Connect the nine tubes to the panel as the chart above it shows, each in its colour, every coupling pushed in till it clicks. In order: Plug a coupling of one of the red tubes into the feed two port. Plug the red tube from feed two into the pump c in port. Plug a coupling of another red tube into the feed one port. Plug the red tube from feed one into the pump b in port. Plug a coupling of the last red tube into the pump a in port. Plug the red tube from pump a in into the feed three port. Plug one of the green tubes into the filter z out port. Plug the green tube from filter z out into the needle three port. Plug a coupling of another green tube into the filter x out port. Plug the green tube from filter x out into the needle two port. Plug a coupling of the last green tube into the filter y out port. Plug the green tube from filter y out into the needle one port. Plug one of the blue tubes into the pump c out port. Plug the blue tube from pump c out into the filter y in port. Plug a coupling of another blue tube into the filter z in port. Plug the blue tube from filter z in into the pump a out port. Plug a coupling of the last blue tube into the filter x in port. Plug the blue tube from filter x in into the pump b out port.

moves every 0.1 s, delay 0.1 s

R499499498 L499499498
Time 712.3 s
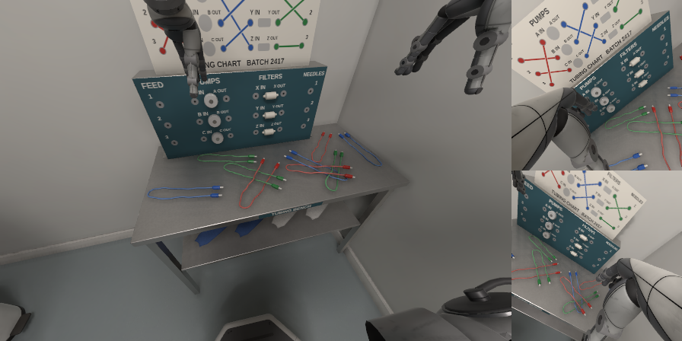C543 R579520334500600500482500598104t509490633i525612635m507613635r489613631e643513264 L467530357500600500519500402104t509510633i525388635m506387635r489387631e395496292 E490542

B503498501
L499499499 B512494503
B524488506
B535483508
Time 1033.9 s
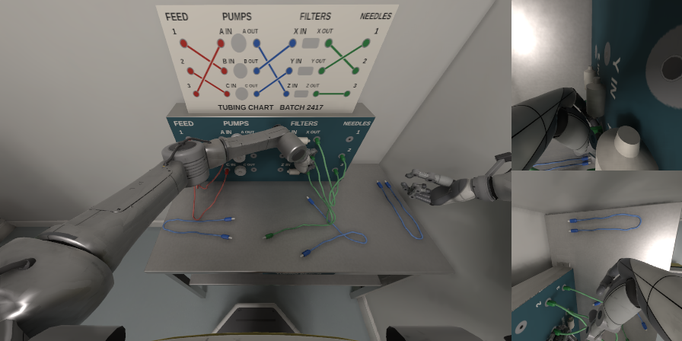C546 R625608343425520564526597500016t516528622i518574624m507547580r489543571e647594228 L564627393578519560514402513002t518462621i519437623m507451568r489453560e455577329 E500546

L499499501t502475490
L499499499t503475490
Lt503475489
Lt503475489
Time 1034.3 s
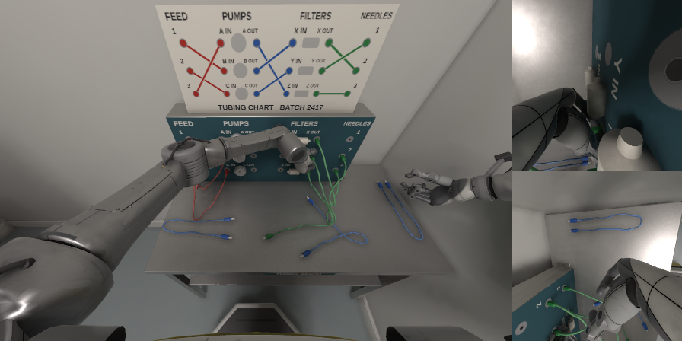C547 R625609343425520564526597499016t516528622i518574624m507547580r489543571e647594227 L564627392578519560514402513002t518462621i519438623m507451568r489453560e454577329 E500546

Lt503475489
Lt502476490i504523486
R494498496501498499500 Lt501488496i502512494
R488497490502495497500 Lt500501500i500501500
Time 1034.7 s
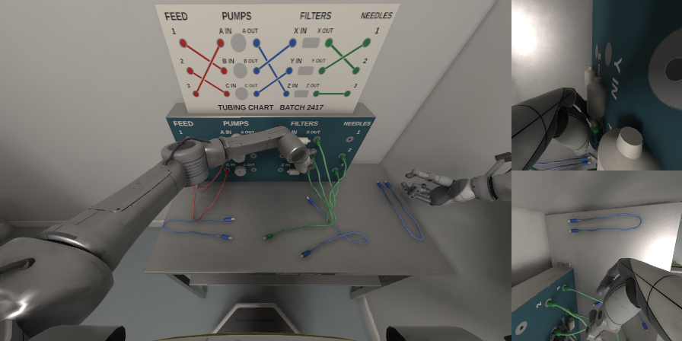C546 R624609343425520563526597500016t516528622i518574624m507547580r489543571e647594227 L564627392578519560514402513002t518462621i520437624m507451568r489453560e454577329 E500546

R476494481504491493500 Li499500500
R464492472507485489500 Li500499500
R454493468509480486500 Lt500501500
R449497468510477484500 Li500499499
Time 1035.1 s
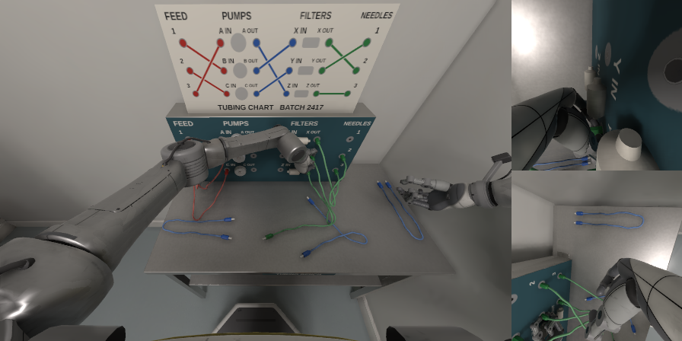C547 R613607334419525553536592512016t516528622i518574624m507547580r489543571e647593222 L564627392578519560514402513005t517464621i519435624m507451568r489453560e454577329 E500546

R446502473511475484500 L498498498t499506500i499495499m500500501r500501501
R445508478512473485500e496509500 L495498494t498511501i498490499m500501506r500502505
R445513482513472485500e495512506 L490497486i498491500r500501506
R445515485514472485500e495513511 L485495476t499503501i499496500m500500506r500501506
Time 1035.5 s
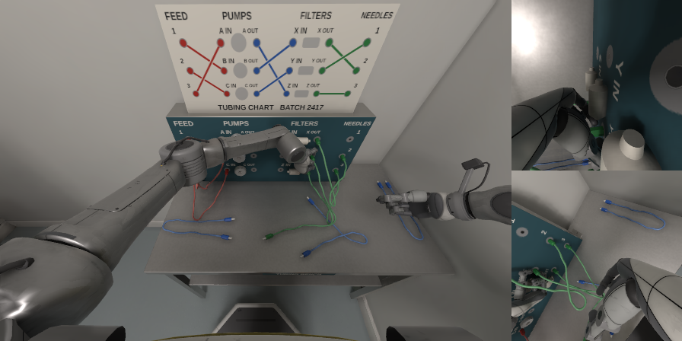C547 R591610322412538527547578542016t516528622i518574624m507547580r489543571e646594217 L563626390578519560514402513016t516472622i518427623m507452571r489455564e453576329 E500546

R446516487514473486500 L476492468500502500500t500499500m500501506r500501506e467492504
R446518489515473487500 L465489464500506499500i500501500m500501505
R447520492516473488500 L453484466500510499500t500499500m500501504
R448522495516472489500 L444481470500514498500
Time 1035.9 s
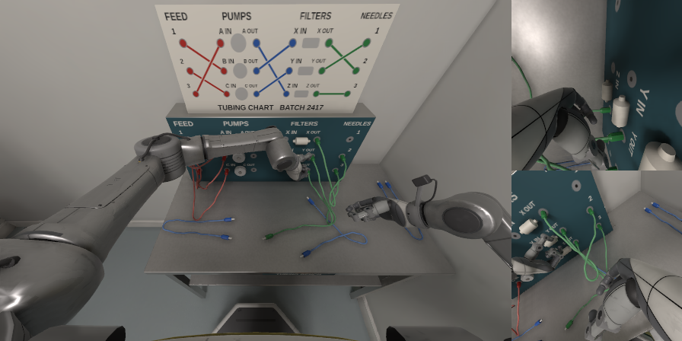C547 R569618316415553502537557573016t516528622i518574624m507547580r489543571e643600222 L552623377581518556514402512017t516473622i517426623m507453579r489456570e439574330 E500546

R449524497517473489500 L440479474500517498500r500500501
R450526499518473490500 L439478475500518497500
R450530502518473491500e481528529 L438477475500518497500
R451534506518474491500e477530530 L438477475500518497500
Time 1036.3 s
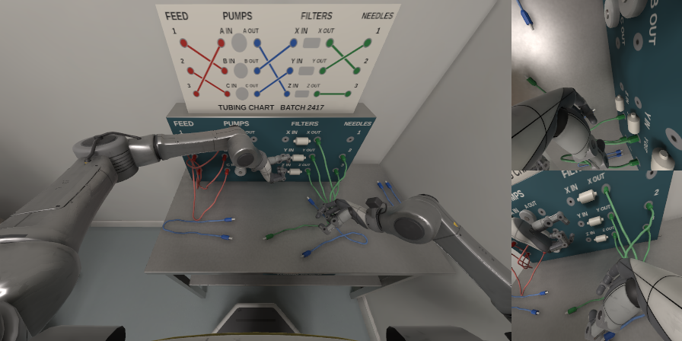C547 R549629315427566485510532594016t516528622i518574624m507547580r489543571e640608232 L528614365591516537513401509017t516473622i517426623m507453580r489456571e410570325 E500546

R452538510519475492500 L438477475500518497500
R455541514519476493500 L439477475500518497500
R463543513516481495500 L439478475500519497500
R474542510511486497500 L439479476500520496500
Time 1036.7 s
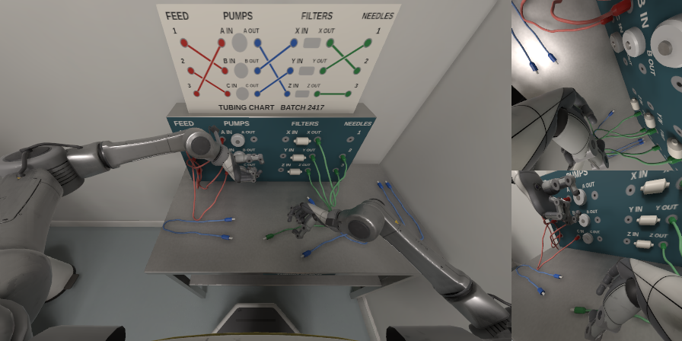C547 R530646319440578480478507597016t516528622i518574624m507547580r489543571e630619244 L503605354598514514513401506017t516473622i517426623m507453580r489456571e384568311 E500546

R485535505507492498500e486513506 L439481477500522496500
R494524502e490509500 L438482477500524495500
R499514500e495505498 L438485478500526495500
Re498501500 L438487479500528495500
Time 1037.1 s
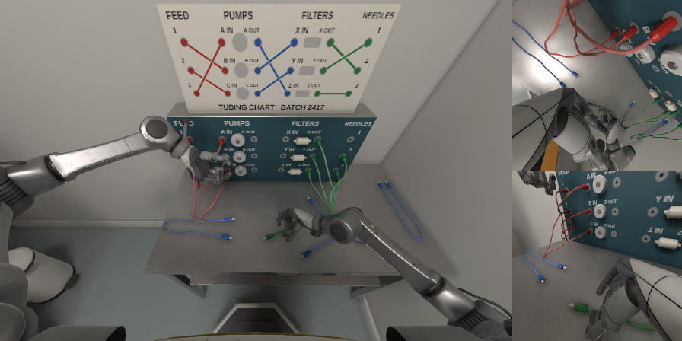C547 R525659321444581481468500595016t516528622i518574624m507547580r489543571e625624248 L478598343598509483510401503017t516473622i517426623m507453580r489456572e368568295 E500546

L439487480500529495500
L439487480500529495500
L441487480500529495500
L443488479499528496500
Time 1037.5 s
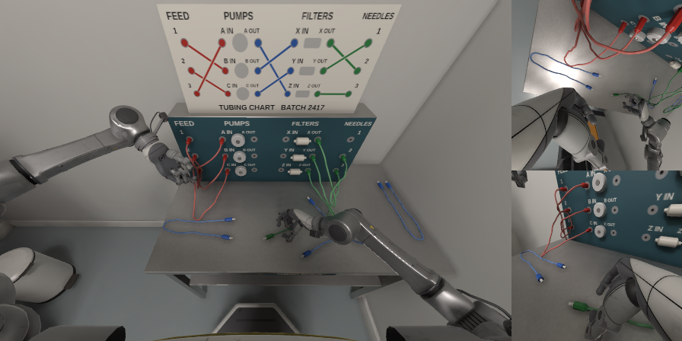C547 R525660321444581481468500595016t516528622i518574624m507547580r489543571e624624247 L448592332582503443504400500017t516473622i517426623m507453580r489456572e361565286 E500546

L454490483499523496500
L467492488500517497500
L482495493500511498500
L493497496
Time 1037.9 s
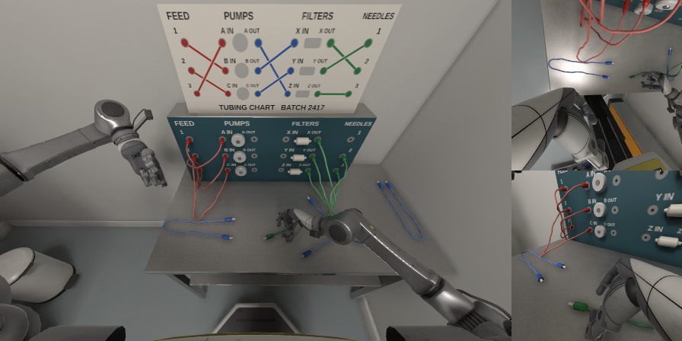C547 R525660321444581481468500595016t516528622i518574624m507547580r489543571e625624247 L433589326567500426500400500017t516473622i517426623m507453580r489456572e361564285 E500546

hold
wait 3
R501499499
R502500499 L502499499
R502500499
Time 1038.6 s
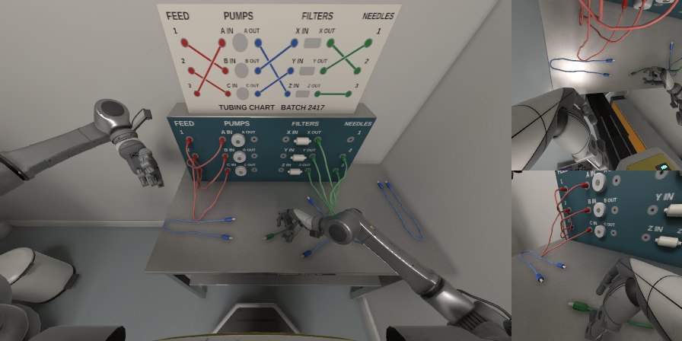C547 R525660321444581481468500595016t516528622i518574624m507547580r489543571e625624247 L432589326565499424499400500017t516473622i517426623m507453580r489456572e361564286 E500546

hold
L501499499
hold
R499500499
R494502498499499502500
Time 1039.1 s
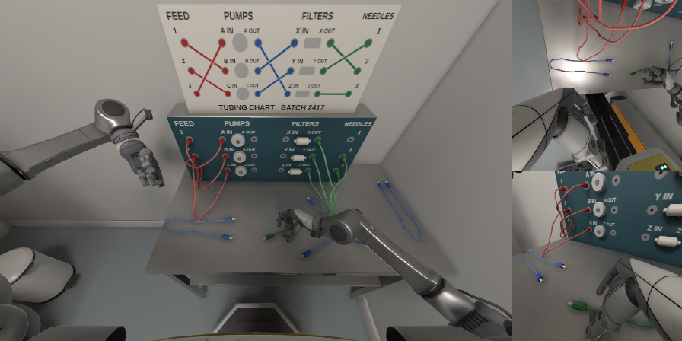C547 R526660321444581481468500595016t516528622i518574624m507547580r489543571e625624247 L433589326565499424499400500017t516473622i517426623m507453580r489456572e361564286 E500546

R487505498499498504500
R480510497498498505500
R477514496498498506500e488508508
R484517497499498505500e496501511
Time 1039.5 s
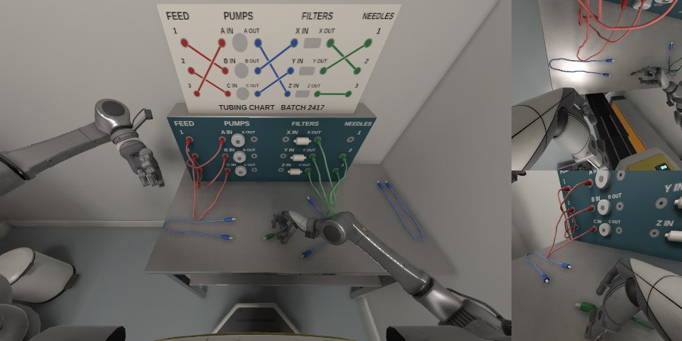C547 R518664320440576477465500594016t516528622i518574624m507547580r489543571e621627249 L433589326565499424499400500017t516473622i517426623m507453580r489456572e361564286 E500546

R493519499e503496512
R499516499e505494510
R501509499e504495508 L501499499
R501504499e502497504
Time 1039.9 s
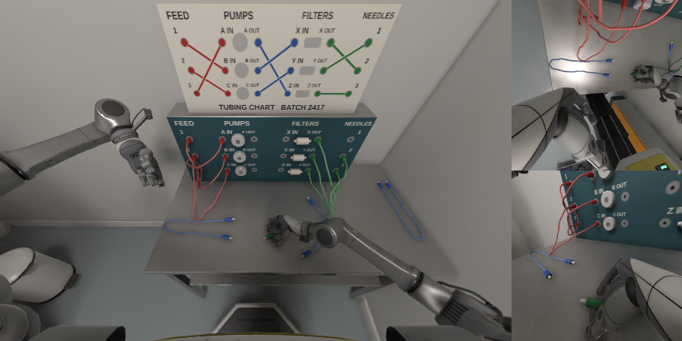C547 R515670320438575476464500593016t516528622i518574624m507547580r489543571e621626252 L433589326565499424499400500017t516473622i517426623m507453580r489456572e361564286 E500546

hold
Rt500500501r500500501
hold
Rt500501501i500498500
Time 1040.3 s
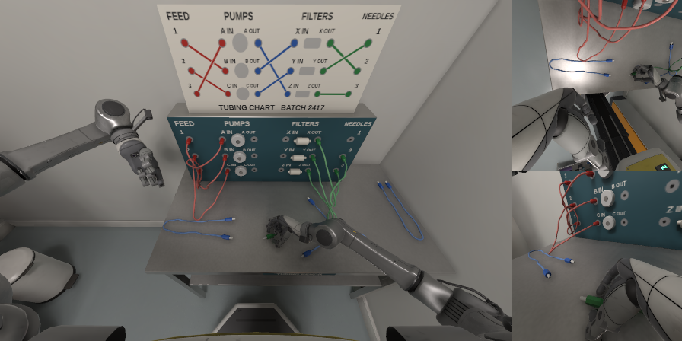C547 R516671320438575477465500594016t516528622i518574624m507547580r489543571e622625253 L433589326565499424499400500017t516473622i517426623m507453580r489456572e361564286 E500546

Rt501504501i501495500
hold
Rt501504500i501495500
Rt501505500i500495500
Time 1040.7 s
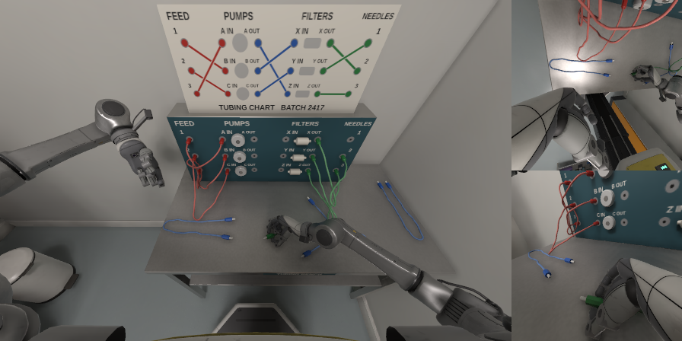C546 R516671320438575477465500594011t516531622i518569624m507547580r489543572e622625253 L433589326565499424499400500017t516473622i517426623m507453580r489456572e361564286 E500546

Ri500495500
Rt500504500i500495500
Rt500504500i500498500
Rt500505499i501495498m500500499r500500499
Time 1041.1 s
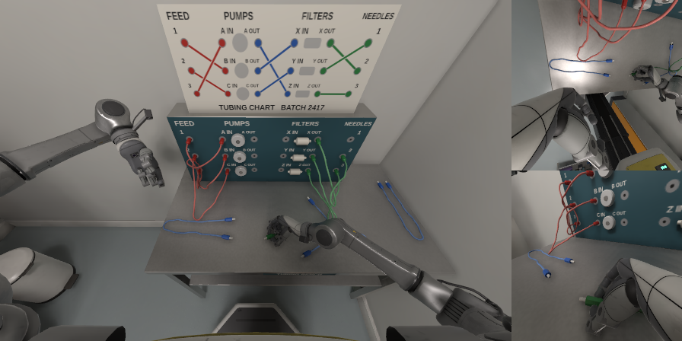C547 R516671320438575477465500594004t517535622i518564624m507547580r489543572e622625253 L433589326565499424499400500017t516473622i517426623m507453580r489456572e361564286 E500546

Rt501515495i503485492m500500497r500500497
Rt503523490i505477486m500500496r500500497
Rt503525489i505476485m500500496r500500497
Rt502519493i504481490m500500497r500500497
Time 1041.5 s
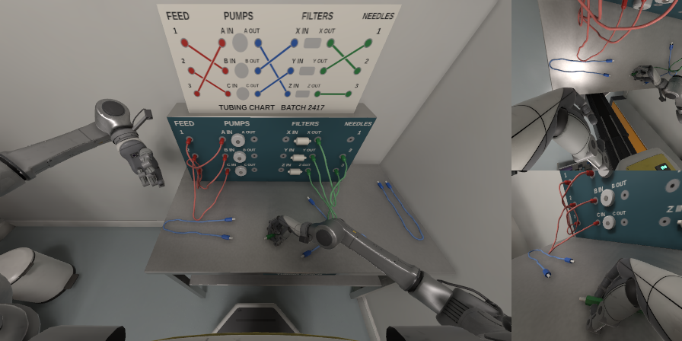C547 R516671320438575477465500594001t518537621i519562623m507547576r489543568e622625253 L433589326565499424499400500017t516473622i517426623m507453580r489456572e361564286 E500546

Rt501513496i503487494m500500497r500500497
R501498499t501511497i502489495m500500497r500500497
R501495499t501511497m500500497r500501497
R501490499t501511496m500500497r500501497
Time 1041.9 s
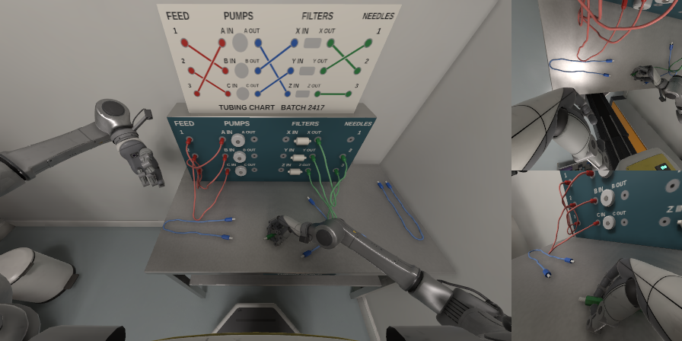C547 R516670320438575477465500594002t517537622i519563624m507547573r489544565e622625253 L433589326565499424499400500017t516473622i517426623m507453580r489456572e361564286 E500546

R501478499t501512496m500500497r500501497
R503467498498502500500t501512496m500501497
R509457498495505501500t501512496r500501498
R517452497491509502500t501514495i503486493m500501498
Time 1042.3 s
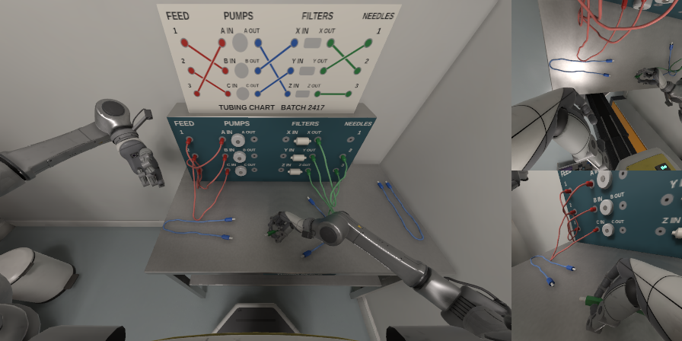C547 R517660320438575477467502594002t517537622i519563624m507547569r489545562e624623254 L433589326565499424499400500017t516473622i517426623m507453580r489456572e361564286 E500546

R527450496487513503500t501517494i503483491m500501499r500502499e518484494
R534451497483517503500t502519492i504481489
R539454501481521504500t502522491i503479488
R542457506480523505500t503524490i505477486
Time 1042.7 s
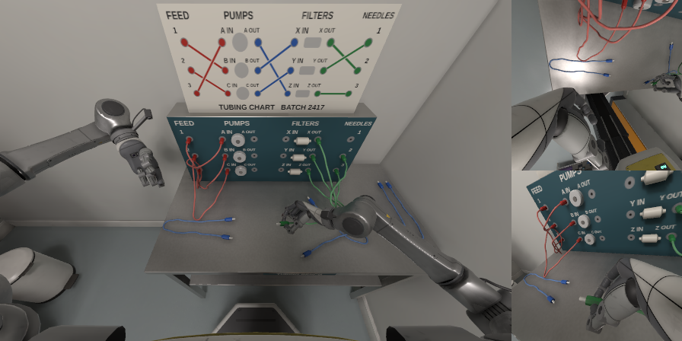C547 R528639319430567477487520597002t518537622i519563623m507548568r489547560e632616252 L433589326565499424499400500017t516473622i517426623m507453580r489456572e361564286 E500546

R544461511480524506500t503525489i505476485
R546463516480526507500t502524489
R546466519480527509500t503524489e514479495
R547469522480528510500t503524490e512482496
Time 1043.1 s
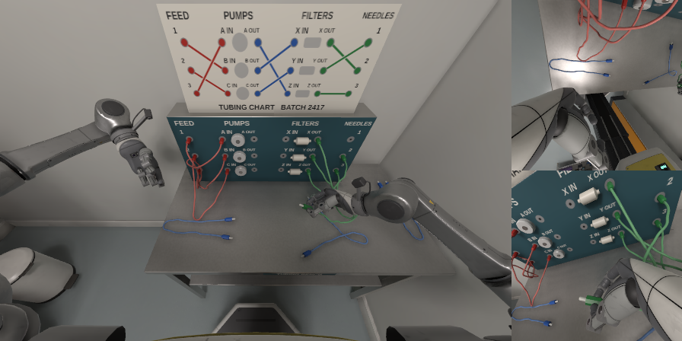C547 R546623325418555488518547586002t518538621i519563623m507549568r489547560e641604248 L433589326565499424499400500017t516473622i517426623m507453580r489456572e361564286 E500546

R547471525481529511500t503524490e510483498 Le501497502
R546473527482529511500t503524490
R546476529483529512500t503524490
R546479532484528513500t503524490
